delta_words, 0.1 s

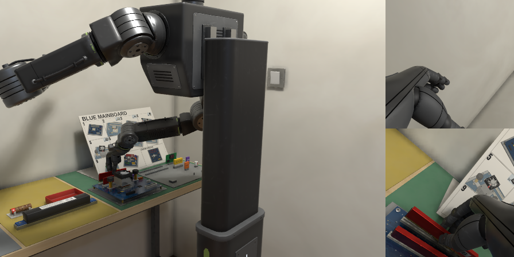R -322 471 1350, -4 100 -2, -69 -1 72, 1, tips 13 31 105, 21 45 106, 5 46 105, -8 36 47, -19 35 43. L -447 24 1314, 74 -17 65, 67 27 -69, 81, tips 13 10 103, 18 -89 104, 3 -89 105, -11 -90 102, -24 -88 86. Base. Camera 1330, 0 21 98, 100 -2 0

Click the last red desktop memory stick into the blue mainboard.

R down 4 tipaway 1 tipright 1 close 1t502516494i497492497m500494497r500500500l500500500 L right 0 B500500500
